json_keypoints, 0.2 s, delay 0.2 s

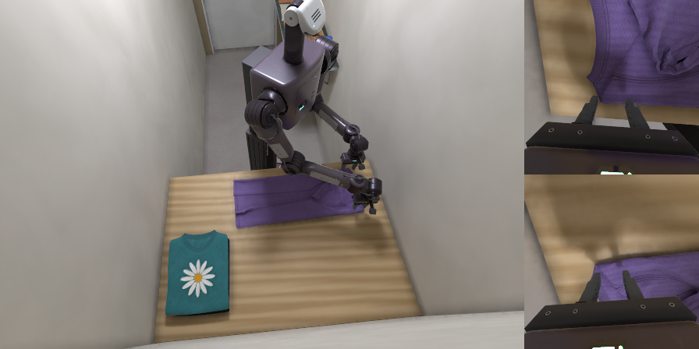R 549 -65 839, 0 0 -100, -74 -67 0, 40. L 396 102 838, 0 0 -100, -74 -67 0, 50. Base. Camera 504 -746 2075, -32 38 -87, 80 61 -3
{"right": {"points": [548.6, -65.1, 959.2, 570.7, -45.0, 839.2, 526.4, -85.3, 839.2]}, "left": {"points": [395.8, 102.0, 958.5, 370.2, 78.1, 838.4, 422.0, 125.4, 838.5]}, "base": [0.0, 0.0, 0.000]}

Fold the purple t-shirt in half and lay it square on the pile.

{"right": {"points": [546.7, -54.1, 930.4, 570.9, -32.3, 809.8, 519.3, -79.4, 811.1]}, "left": {"points": [398.5, 103.1, 929.1, 370.6, 77.5, 809.9, 422.0, 125.2, 808.3]}}
